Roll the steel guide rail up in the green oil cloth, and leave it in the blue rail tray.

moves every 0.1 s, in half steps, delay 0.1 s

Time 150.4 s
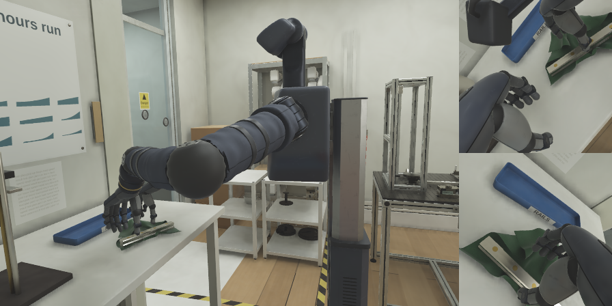C508 R426586494500600500413500550060t515509625i521584625m504584625r488584622l473587609e488541552 L428577451505600496575494434054t515488625i521419625m504419625r487418622l472416609e487521369

R505528503i500495500m500495500e498494508
R503534505t500504500i500495500m500495500r500495500l500496500e499500504
R501534504t500504500i500495500m500495500r500495500l500496500
R500530502t500504500i500495500m500495500r500495500l500496500
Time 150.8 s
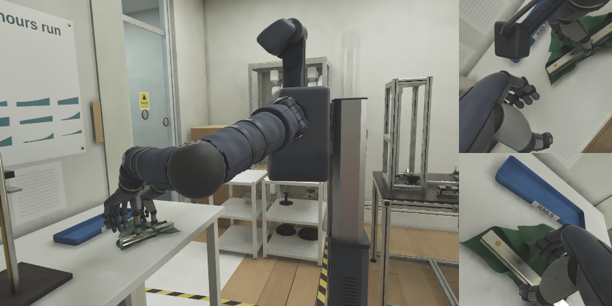C508 R427592494500600500413500550048t515515625i521578626m504578625r488578622l473580609e488540553 L428577451505600496575494434054t515488625i521419625m504419625r487418622l472416609e487521369

R500528500t500504500i500495500m500495500r500494500l500496500
R502520498t500504500i500495500m500495500r500494500l500496500
R502512500t500504500i500495500m500495500r500494500l500496500
R500506500t500505500i500494500m500495500r500494500l500496500
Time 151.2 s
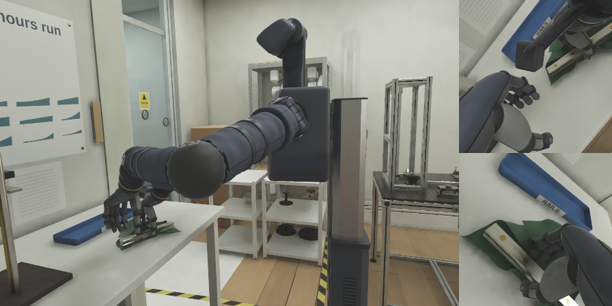C508 R427597494500600500413500550037t515520625i521571626m504571625r488571622l473575609e489543552 L428577451505600496575494434054t515488625i521419625m504419625r487418622l472416609e487521369

Rt500505500i500494500m500495500r500494500l500496500
Rt500505500i500494500m500495500r500494500l500495500
Rt500505500i500499500m500495500r500494500l500495500
Rt500505500m500495500r500494500l500495500
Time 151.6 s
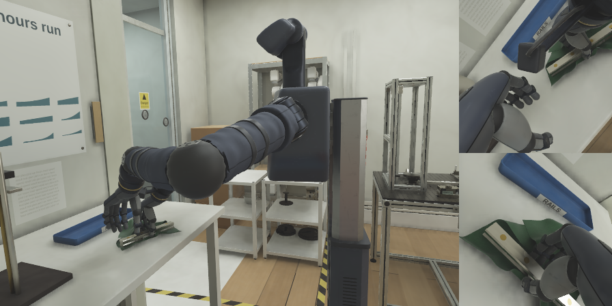C508 R427598494500600500414500550025t515525625i521565626m504565625r488563622l473569609e489543552 L428577451505600496575494434054t515488625i521419625m504419625r487418622l472416609e487521369

Rt500506500m500495500r500494500l500495500
Rt500501500m500497500r500494499l500495500
Rt501515495i500491497m500497498r500498499l500494500
Rt503530488i499483495m500493496r500500499
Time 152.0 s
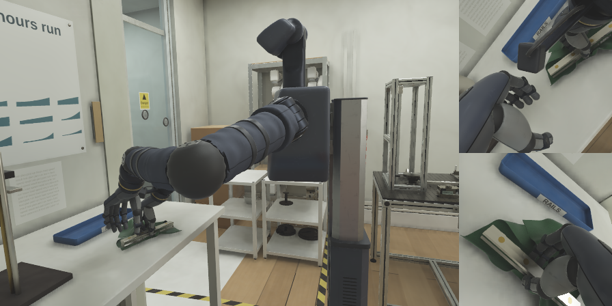C508 R427598494500600500413500550021t515527625i521566626m504561626r487558622l472563609e489543552 L428577451505600496575494434054t515488625i521419625m504419625r487418622l472416609e487521369

Rt505541480i499478492m501489495r500499499
Rt504539481i499478491m501489495r501495498
Ri500476491m501487495r501493497l500499500
hold
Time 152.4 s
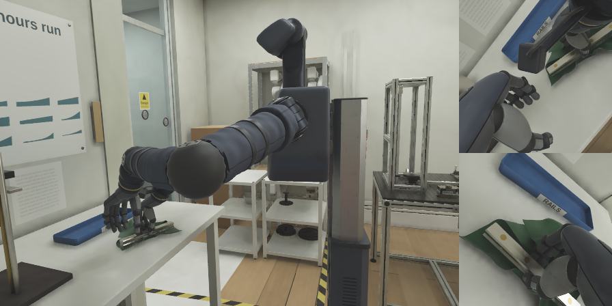C508 R427598494500600500413500550017t516531624i520564625m504562625r488558622l472559609e489544552 L428577451505600496575494434054t515488625i521419625m504419625r487418622l472416609e487521369

hold
hold
R500494500
R500484500
R500466502
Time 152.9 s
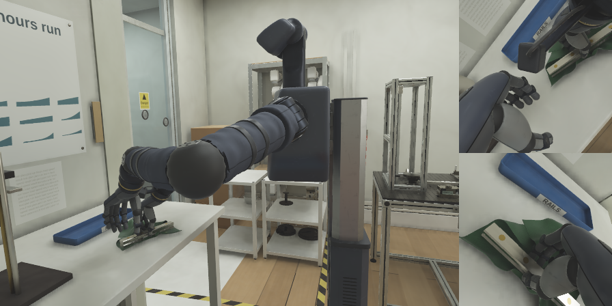C508 R427598494500600500414500550017t517530624i523564626m504561625r488558621l472559609e489543552 L428577451505600496575494434054t515488625i521419625m504419625r487418622l472416609e487521369

R502452502
R504448503e490474508
R505456503e488468510
R504474503e491476506
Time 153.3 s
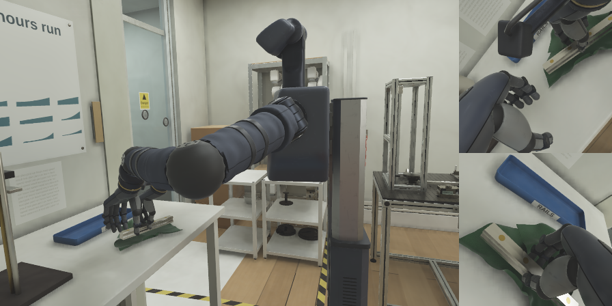C508 R427590495500600500413500550017t517530624i523563626m504561626r488558621l472559609e488540554 L428577451505600496575494434054t515488625i521419625m504419625r487418622l472416609e487521369

R502490500
hold
Rt502539480m500488494r501495498
hold
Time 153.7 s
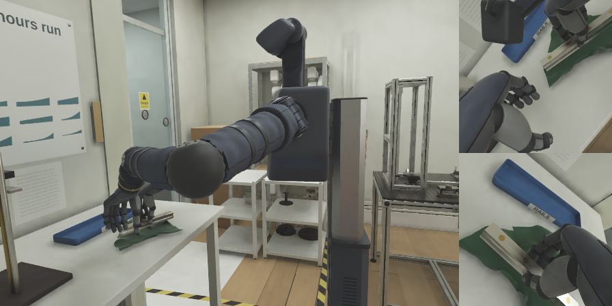C508 R427588495500600500413500550017t517530624i523563626m504561626r488558621l472559609e487537555 L428577451505600496575494434054t515488625i521419625m504419625r487418622l472416609e487521369

hold
hold
R502494500
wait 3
R505490526500496500500
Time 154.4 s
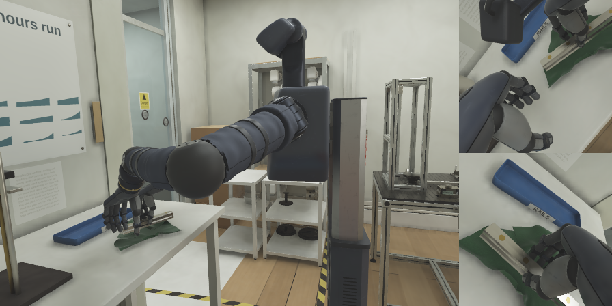C508 R427588495500600500413500550017t517530624i523564626m504561626r488558622l472559609e487537555 L428577451505600496575494434054t515488625i521419625m504419625r487418622l472416609e487521369

R507484555500492500500
R510480582500488500500
R513480597500486500500t501539481i497476490r500495498e524486601
R513486605500486500500e534484605
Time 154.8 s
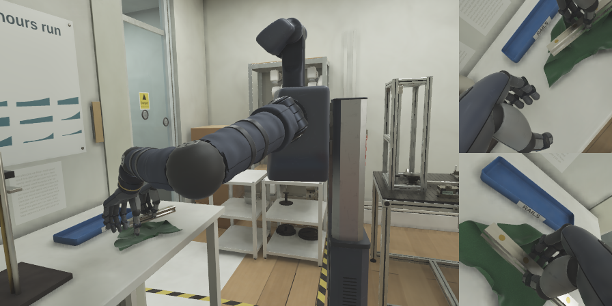C508 R429585507500600500410500544017t517531624i523564626m504561625r488558622l472559609e489537566 L428577451505600496575494434054t515488625i521419625m504419625r487418622l472416609e487521369

R511494604500486498500e541484600
R510498602500486498500e548488594
R507502604500486500500e554490587
R507502604500486500500e557486581
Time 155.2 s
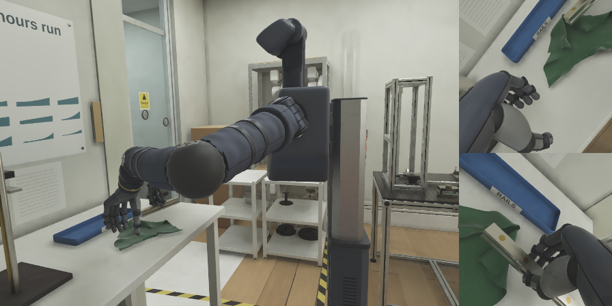C508 R431585530500600500406500534017t516531624i522564626m504561626r487558622l472559609e498534587 L428577451505600496575494434054t515488625i521419625m504419625r487418622l472416609e487521369

R507504604500488500500e559484573
R507502604500488500500e562484568
R509506598500488500500e559484559
R508520573502490500500e547494540
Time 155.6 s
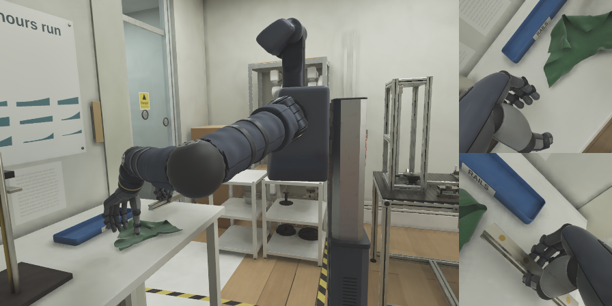C508 R432587553500600500403500525017t516531624i522564626m504561626r487558622l472559609e511532604 L428577451505600496575494434054t515488625i521419625m504419625r487418622l472416609e487521369

R503534546502494500500e527506518
R502540519e512514502
R501536504500500500500e503514496
R500524498
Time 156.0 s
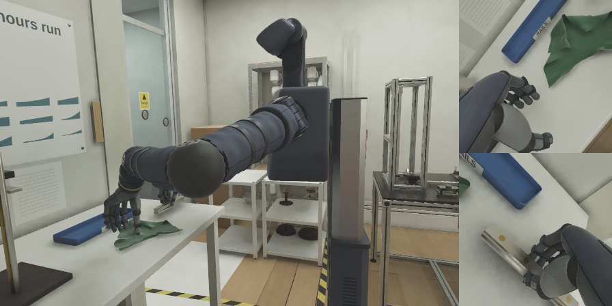C508 R433595561500600500402500521017t516531624i522564626m504561626r487558622l472559609e518532609 L428577451505600496575494434054t515488625i521419625m504419625r487418622l472416609e487521369

R500512498
R502502500
Rt500538481m501487493
hold
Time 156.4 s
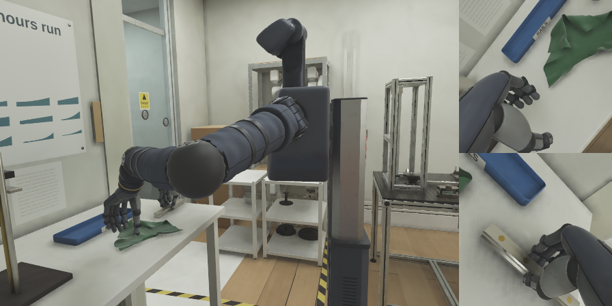C508 R433598561500600500402500521017t516530624i522563626m504561625r487558622l472559609e518534608 L428577451505600496575494434054t515488625i521419625m504419625r487418622l472416609e487521369

hold
R502500500t499521493i498487496m501493497r501497499 L499502506500504500500t500499500r500501500
Rt501500500i500500501m500500501r500500501 L495506513500506500500
Rt500499500i501502500m500501500r500502500l500502500 L493508515500506500500
Rt500498500i501503500m500503500r500503500l500503500 L493508515502508500500
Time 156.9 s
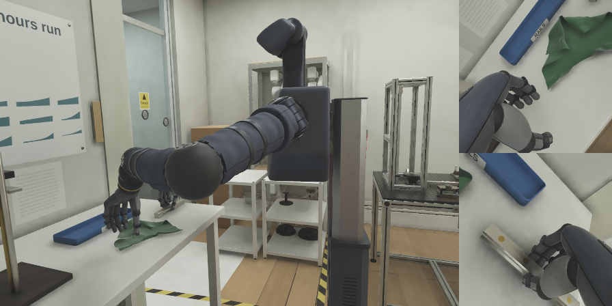C508 R433598561499600500402499521020t516528625i522565626m504562626r488559622l472559609e518534608 L427578453505600496573493432054t515487625i521419625m504419625r487419622l472416609e485522370

Rt500498499i500503499m500504499r500504499l500505500 L493508515502508502500
R500498500t499493499i500507499m500508499r500510500l499511500 L493508515500508502500
R500488500t499486500i499514500m500515500r500516500l498518500 L492508519502508500500
R500474500t499487500m500515500l500517500 L491510525502510500500
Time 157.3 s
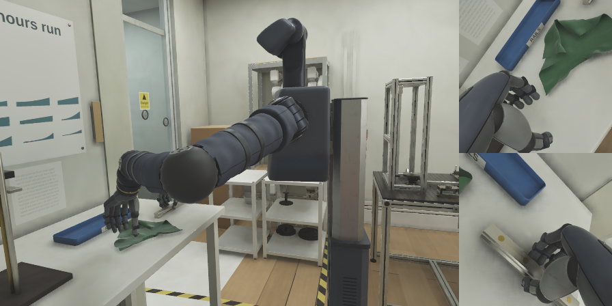C508 R433598561500600500402500521028t516525624i522569625m504566625r488564621l472565609e518534608 L426580456504600496570494428054t515487625i521419625m504419625r487419622l472416609e483524373

R502460498i499507500m500509500r500511500l501512500 L489512526502512502500
R504452493500502500500t500497500 L489512524502512502500
R512456470500508500500 L489512524502512500500
R524466444500516500500e473494482 L489512524502512500500
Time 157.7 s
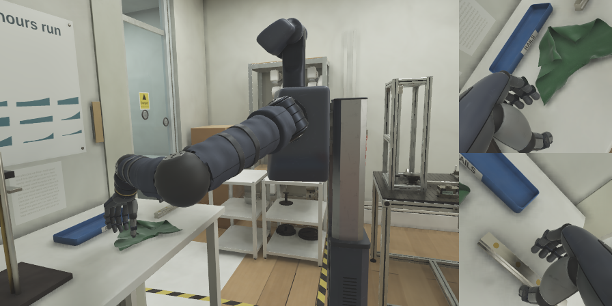C508 R434589560500600500403499523053t515512624i521581626m504581625r488581622l472584610e518531609 L423583462503600497563496422053t515487625i521419625m504419625r487419622l472416609e480527376

R532478423500522500500 L489512524502512502500
R536488413500524498500 L487514524502512502500
R539494408500524498500 L489514524502512502500
R539496410500524500500 L489512524502512502500e484504519
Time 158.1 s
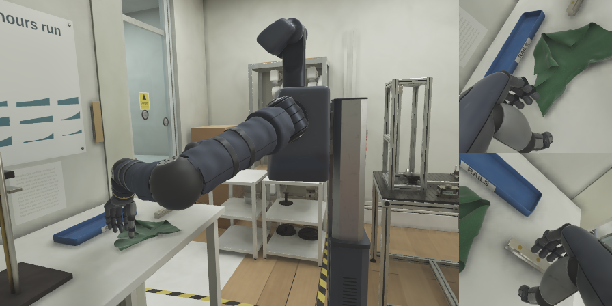C508 R441585543500600500408500538053t515512624i521581625m504581625r488581622l472584610e511533603 L421586467502600498555497417053t515487625i521419625m504419625r487419622l472416609e476529381

R534496411500524500500 L489512524502512500500
R530500412500522498500e451522423 L489510524502512500500
R517508418500518498500e455518421 L492512521502510500500
R501514425500512500500 L492508517502508502500
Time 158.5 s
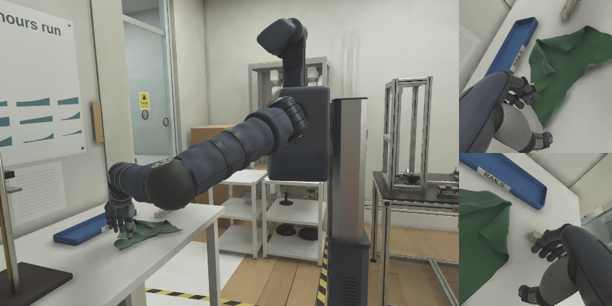C508 R448585524500600500415500553053t515512624i521581625m504581625r488581622l472584610e500538588 L418588473501600499548499412053t515487625i521419625m504419625r487419622l472416609e473531385

R487520434 L493508515502508502500
R481524445 L493506515502508500500
R482522458 L493506515500506500500
R486516467 L495506515500506502500
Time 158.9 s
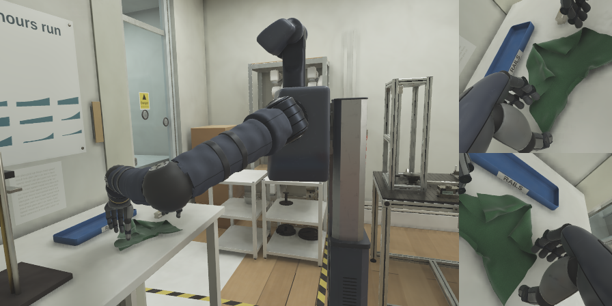C508 R445589511500600500417500556053t515512624i521581625m504581625r488581622l472584610e494542574 L417590476500600500542500409053t515487625i521419625m504419625r487419622l472416609e471533388

R491508482 L496504509
L500502502
hold
hold
